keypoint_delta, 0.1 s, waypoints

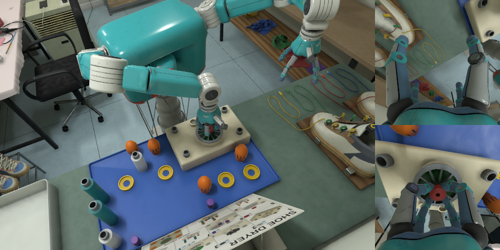R 17 714 517, 0 100 -1, -97 0 24, 24, tips 0 -18 122, 19 0 123, 0 19 122, -18 0 123. L 327 546 625, 0 100 0, -84 0 -54, 126, tips 0 73 123, 73 0 123, 0 -73 123, -73 0 123. Base. Camera 1631, -7 80 60, 100 9 0

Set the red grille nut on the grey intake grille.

R499503500474500487524500513t500513493i481500491m500481490r519500490 L499501500501500499501499499
